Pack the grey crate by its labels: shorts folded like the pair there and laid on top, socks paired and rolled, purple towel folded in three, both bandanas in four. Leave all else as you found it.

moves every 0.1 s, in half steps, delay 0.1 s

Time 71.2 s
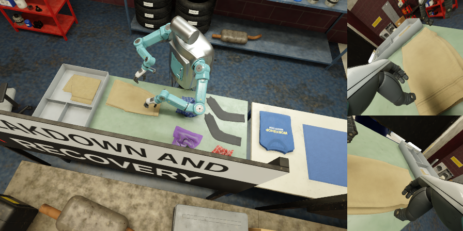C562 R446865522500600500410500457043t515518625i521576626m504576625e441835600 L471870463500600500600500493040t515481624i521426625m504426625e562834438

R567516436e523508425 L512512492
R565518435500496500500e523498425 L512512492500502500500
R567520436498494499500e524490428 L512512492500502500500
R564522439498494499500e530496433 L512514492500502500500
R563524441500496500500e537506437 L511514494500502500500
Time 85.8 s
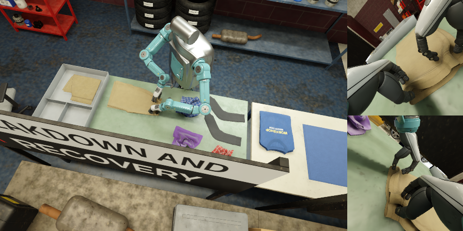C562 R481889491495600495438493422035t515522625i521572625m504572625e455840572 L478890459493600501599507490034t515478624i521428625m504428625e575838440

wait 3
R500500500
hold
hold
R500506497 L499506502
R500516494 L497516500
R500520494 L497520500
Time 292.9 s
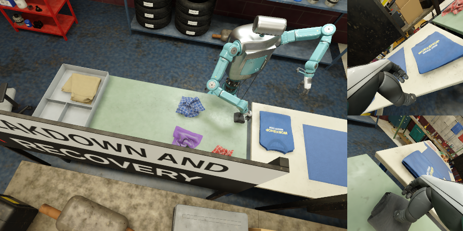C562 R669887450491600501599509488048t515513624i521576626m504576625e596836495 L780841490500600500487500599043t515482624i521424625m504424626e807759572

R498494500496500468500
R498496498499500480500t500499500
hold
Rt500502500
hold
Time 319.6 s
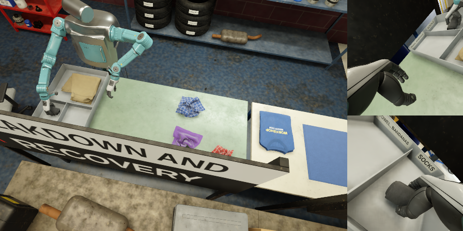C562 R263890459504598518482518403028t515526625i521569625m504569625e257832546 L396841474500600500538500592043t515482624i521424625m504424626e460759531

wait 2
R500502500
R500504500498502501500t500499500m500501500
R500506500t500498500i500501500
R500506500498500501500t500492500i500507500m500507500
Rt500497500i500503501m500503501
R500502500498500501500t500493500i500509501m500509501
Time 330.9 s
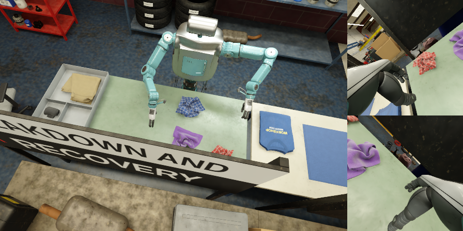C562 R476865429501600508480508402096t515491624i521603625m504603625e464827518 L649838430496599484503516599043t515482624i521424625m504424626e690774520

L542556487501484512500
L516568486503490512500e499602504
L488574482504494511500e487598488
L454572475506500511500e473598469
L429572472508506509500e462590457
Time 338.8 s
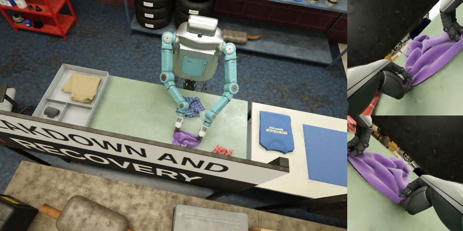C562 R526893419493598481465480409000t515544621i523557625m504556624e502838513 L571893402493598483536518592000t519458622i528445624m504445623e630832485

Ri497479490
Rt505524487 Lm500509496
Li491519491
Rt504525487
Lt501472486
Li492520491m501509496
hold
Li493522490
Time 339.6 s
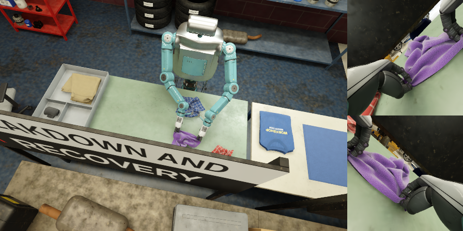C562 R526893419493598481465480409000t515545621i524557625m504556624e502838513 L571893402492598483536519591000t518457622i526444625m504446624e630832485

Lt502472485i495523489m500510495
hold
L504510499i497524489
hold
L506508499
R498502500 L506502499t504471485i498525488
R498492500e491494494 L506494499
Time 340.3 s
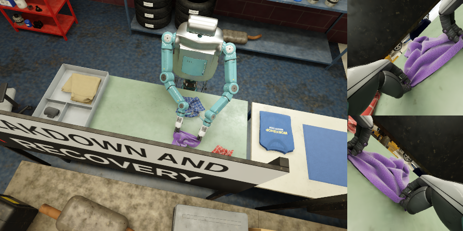C562 R526893419493598482465480409000t515545621i524557625m504556624e502838513 L570893402492598483536519591000t515457622i521443626m503447623e630832485

R498480498i496478490e482490492 L503482497m501510496
R498470498m501489495e482490492 L502470498t504471484
R498464500 L502464498
R498464500t505526486i499477489 L503464497t504470484i498526488
R498466498 L503464497
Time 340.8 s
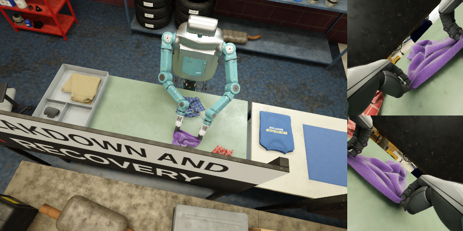C562 R526887419493598482464481409000t514544621i520557625m505556624e498836512 L570887402493598483536519591000t515457623i521443626m502448624e632830484

R497466497m500489495 L503464497m503510495
R498472498 L503470497t505469483i498526487m503510495
R498480498 L502480498
R500490498 L502490498m500511494
hold
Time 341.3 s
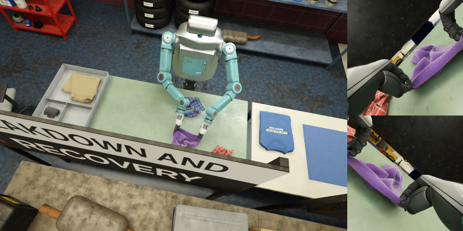C562 R526880419493598482465481409000t514544621i520557625m504556624e496835511 L570879402493598483536518591000t516458623i522444626m505448625e635828483

hold
hold
L502500500
R498492498500498500500 L500492498
R497480495500496502500 L497480497498504500500
R494462491500492502500 L492462491498506500500
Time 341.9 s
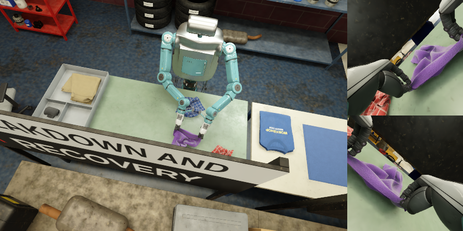C562 R526879419493598482465481408000t514544621i520557625m504556624e496835511 L571879402493598483536518592000t515458623i522444626m501449624e635827483

R493446487498488500500 L489448488498508498500
R490436482498488500500 L485438487498506500500
R490434480498492500500 L485434487496500501500
R487434478498494500500e484468481 L485434487
R485434479498496500500e484466481 L485434489496496501500
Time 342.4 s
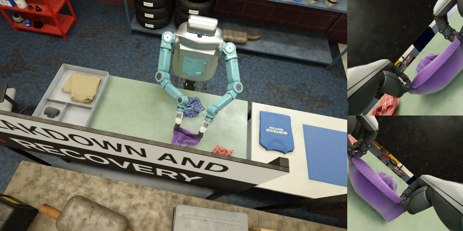C562 R524865415494598480473479406000t514544621i520557625m504556624e492830508 L568865399492598481540521589000t515458623i522444626m501449624e634822480

R483434479496496501500e486468483 L485434489
R484434481496496501500 L485434489498496502500
R483434485496496501500 L486434491498496502500e489466486
R483434487498496500500 L486434493496496501500e491466486
R484434491498496500500 L487434497496496501500
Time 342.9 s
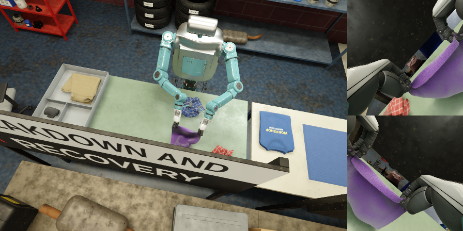C562 R520848410494597477477477406000t514544621i520557625m504556624e489822504 L564848396491597479536523590000t515458623i522444626m501449624e632815476

R485436497496496501500 L488436501496496501500
R486434501494496501500 L488434503495496503500
R486434503494496501500 L487434505495496503500
R487432505494496501500 L488432509494496501500
R489434504494496501500 L490434510494496501500
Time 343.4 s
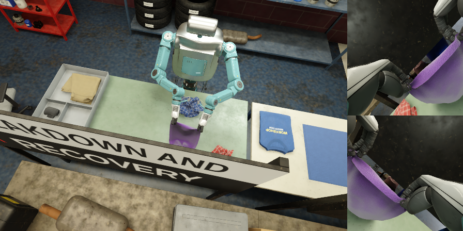C562 R516830409494596473480473406000t514544621i520557625m504556624e485815502 L561830395491596474533528590000t515458623i522444626m501449624e630808473

R489434504492496502500 L490432510492496502500
R489434506492496502500e481472498 L490434512494496501500
R488434509494496501500 L489434517495496503500
R488434509494496501500 L488434519495496503500
R488432511494496499500 L490434521494496501500e492468493
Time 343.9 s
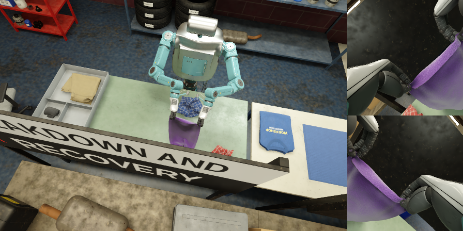C562 R513812410494594467484467407000t514544621i520558625m504556624e480808501 L558812398490594468529533590000t515458623i522444626m501449624e628801472

R489432515494496499500 L490432522492496502500e497466495
R491440514494496501500 L492440522494496501500
R494454511 L494454518496498501500
R495472507498500500500 L496470511498498502500
R498486502498500500500
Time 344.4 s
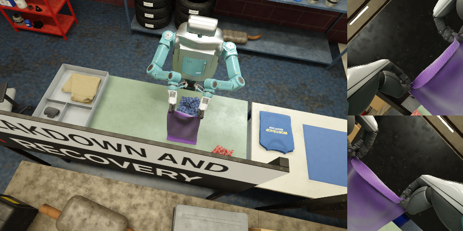C562 R510796413494593463487462408000t514544621i520558625m504556624e477802500 L555796404490592463525538589000t515458623i522444626m501449624e626794471

hold
R500500500 L500500500
hold
hold
hold
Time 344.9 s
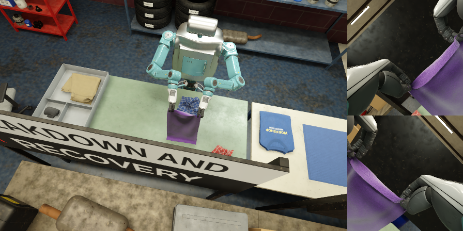C562 R510795413494592462487461409000t514544621i520558625m504556624e477802500 L555795404490592463525539589000t515458623i522444626m501449624e626793471

hold
hold
hold
hold
hold
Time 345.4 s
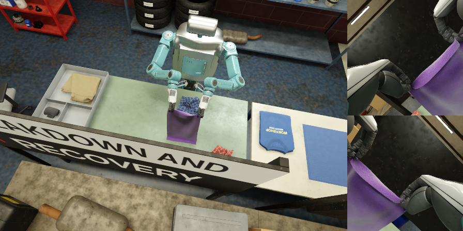C562 R510795413494592462487461409000t514544621i520558625m504556624e477802500 L555795404490592463525539589000t515458623i522444626m501449624e626793471

hold
hold
hold
hold
hold
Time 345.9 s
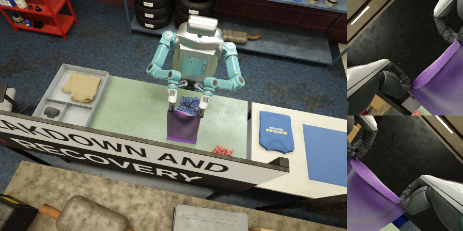C562 R510795413494592462487461409000t514544621i520558625m504556624e477802500 L555795404490592463525539589000t515458623i522444626m501449624e626793471

hold
R500488502498500500500 L500488500498500500500
R500474502496500501500 L500474500496500501500
R500458502494498501500 L500456502494500501500
R498448502492498500500 L500448502492500502500
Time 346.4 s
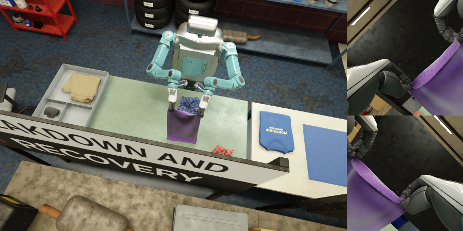C562 R510792413494592460488460409000t514544621i520558625m504556624e477801500 L555792404489592461525540588000t515458623i522444626m501449624e626792471

R498442502492500500500 L498442502490500502500
R500442502492500502500 L498442502490500502500
R500442500492500502500 L500440500492500502500
R500442500492500500500 L500442500492500502500
R500442502492500500500 L500442502493500504500
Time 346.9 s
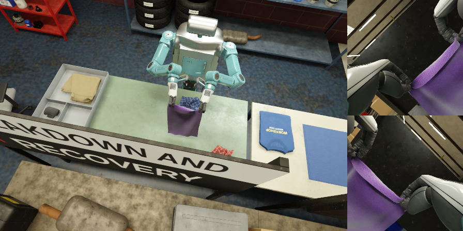C562 R510777414494589454488454412000t514544621i520558625m504556624e478793499 L555777404488588455524547585000t515457623i522444626m501449624e624786470

R500444502490500502500e500466500 L500444502493500504500e500468502
R500454502492500502500 L500452502492500502500
R498466500 L500464502494500501500
R500482500498500500500
R500494500 L500496498
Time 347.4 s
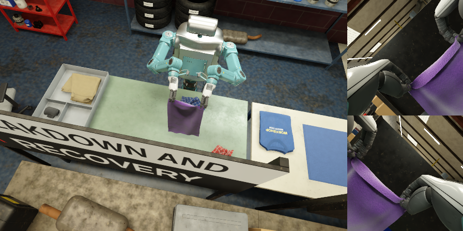C562 R510765414493586449489448415000t514544621i520558625m504556624e479786498 L555764405486585450523552582000t515457623i522444626m501449624e623778471

hold
hold
hold
hold
hold
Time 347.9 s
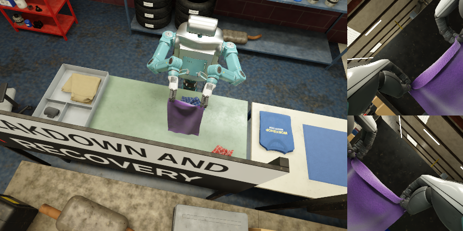C562 R510764414493585448489448415000t514544621i520558625m504556624e479785498 L555764404486585449523552582000t515457623i522444626m501449624e623778471

hold
hold
hold
hold
hold
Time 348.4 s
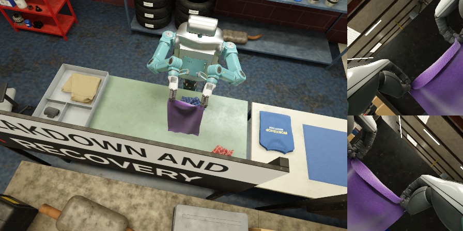C562 R510764414493585448489448415000t514544621i520558625m504556624e479785498 L555764404486585449523552582000t515457623i522444626m501449624e623778471

hold
hold
hold
hold
hold
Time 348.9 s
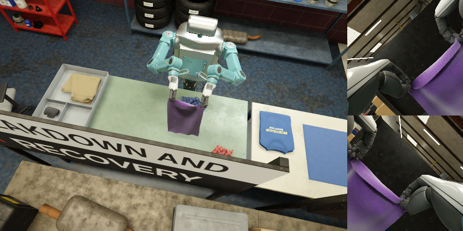C562 R510764414493585448489448415000t514544621i520558625m504556624e479785498 L555764404486585449523552582000t515457623i522444626m501449624e623778471

hold
hold
hold
hold
hold
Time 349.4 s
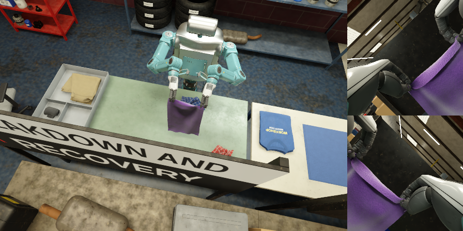C562 R510764414493585448489448415000t514544621i520558625m504556624e479785498 L555764404486585449523552582000t515457623i522444626m501449624e623778471

hold
hold
hold
hold
hold
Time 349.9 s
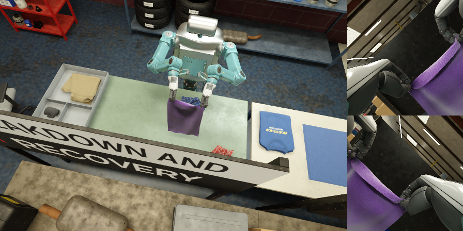C562 R510764414493585448489448415000t514544621i520558625m504556624e479785498 L555764404486585449523552582000t515457623i522444626m501449624e623778471

hold
hold
hold
hold
hold
hold
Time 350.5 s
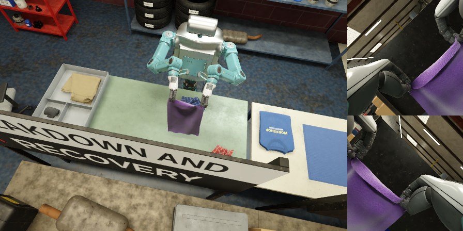C562 R510764414493585448489448415000t514544621i520558625m504556624e479785498 L555764404486585449523552582000t515457623i522444626m501449624e623778471

hold
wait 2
B500499500
B501494500
B503486501
B505476501
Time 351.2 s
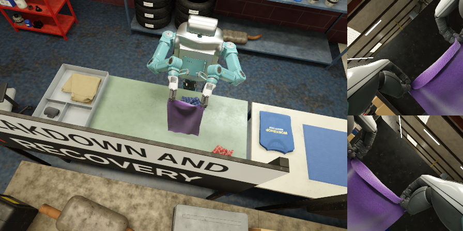C562 R509764414493585448489448415000t514544621i520558625m504556624e478785498 L555764404486585449523552582000t515457623i522444626m501449624e622778471

B508465501
B510456501
B511450502
B512444503
B513440503
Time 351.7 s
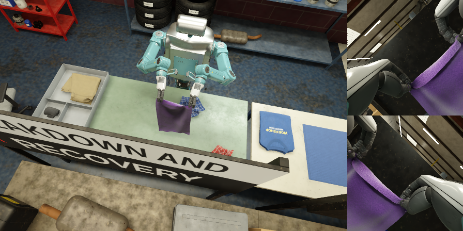C562 R489764413493585448489448415000t514544621i520558625m504556624e458785497 L534764404486585449523552582000t515457623i522444626m501449624e602778471

L498498500 B513437502
B514436502
B514436503
B513438503
B512442502
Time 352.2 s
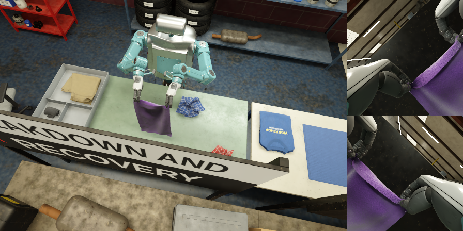C562 R455764412494585448490448415000t514544621i520558625m504556624e423785496 L500763403487585449522552582000t515457623i522444626m501449624e567778471

B511447502
B510454502
B509462501
B507471501
B504480501
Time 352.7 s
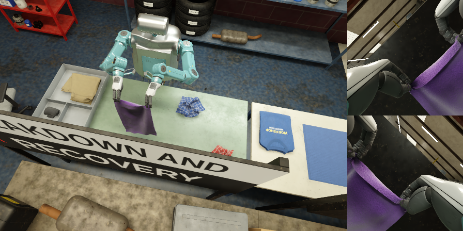C562 R427764411494585448491448415000t514544621i520558625m504556624e395785495 L472763402488585449521552583000t515457623i522444626m501449624e539778471

B502490501
hold
hold
hold
hold
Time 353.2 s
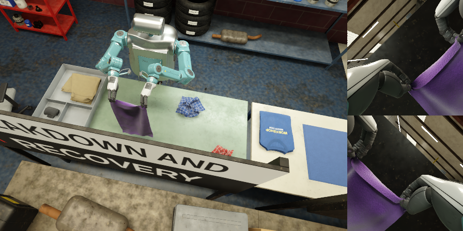C562 R422764410494585448491448415000t514544621i520558625m504556624e390785494 L468763402488585449521552583000t515457623i522444626m501449624e534778471

hold
hold
hold
hold
hold
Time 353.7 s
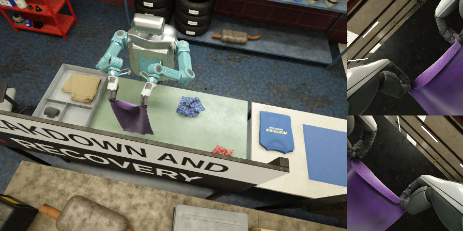C562 R422764410494585448491448415000t514544621i520558625m504556624e390785494 L468763402487585449521552583000t515457623i522444626m501449624e534778471

hold
hold
hold
R496512491 L496512491
R492526479502500500500 L492526479502500500500
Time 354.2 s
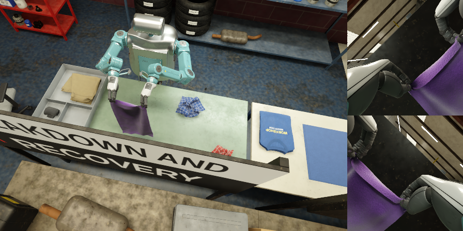C562 R422764410494585448491448415000t514544621i520558625m504556624e390785494 L468763402487585449521552583000t515457623i522444626m501449624e534778471

R488542468504500499500 L490542467504500499500
R489550465504500499500 L489550465504500499500
R491554471504500499500 L491556471504500499500
R492552479504500499500 L490556479506500499500
R493554487506500499500 L493552487
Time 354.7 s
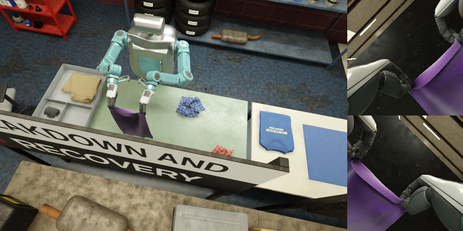C562 R420774403495587451491450414000t514544621i520558625m504556624e390790494 L465774395488587452521550584000t515457623i522444626m501449624e531783470

R495552493 L497552493504500499500
R498550500504500499500 L500552500506500499500
R502550510506500499500 L502550510506500499500
R504548524506500499500 L504548524506500499500
R507548535506500501500 L507548535506500499500e529526503
